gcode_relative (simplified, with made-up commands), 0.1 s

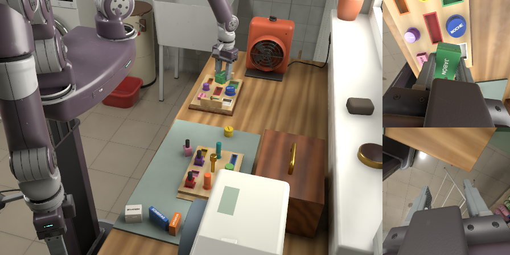R 234 -469 1062, 0 0 -100, 57 -82 0, 60. L 358 495 980, -1 -1 -100, 93 -36 -1, 37. Base. Camera 635 -853 1722, -23 77 -60, 95 30 1

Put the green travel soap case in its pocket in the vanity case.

T2 G91 G1 X5.1 Y21.1 Z-3.7 A0.0 B0.0 C3.6 S0.5
